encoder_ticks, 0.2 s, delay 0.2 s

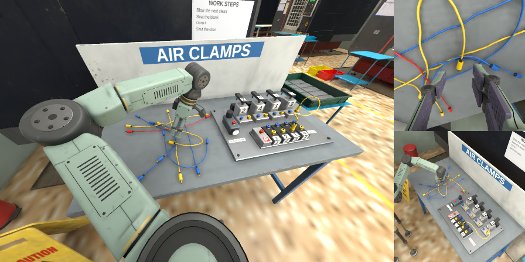R joints -53 110 83 109 78 109 50, 670 52 93, -4 36 -93, -96 24 13, 45. Torso joints 611. Base. Head -4 44. Camera 238 -5 494, 72 -5 -69, -7 -100 0
1444,3303,2988,3285,2940,3287,2614,45,611,0,0,2048,2003,2548

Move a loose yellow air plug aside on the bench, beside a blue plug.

1446,3311,3003,3283,2937,3279,2618,45,610,0,0,2048,2003,2547
